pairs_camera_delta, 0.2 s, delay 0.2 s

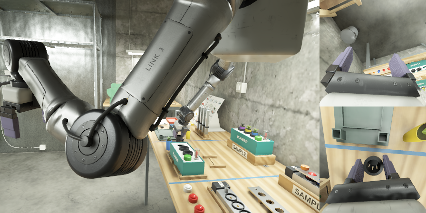R 125 183 1295, -21 81 54, 91 -4 42, 49. L -330 48 512, -9 96 27, 32 -23 92, 94. Base. Camera 1345, 4 -98 -18

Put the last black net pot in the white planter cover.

R: position x=+1 y=-24 z=-8 rotation rx=+0.0 ry=-0.2 rz=-0.1 grip=-4 | base forward=+0 left=+0 turn_left=+0.0
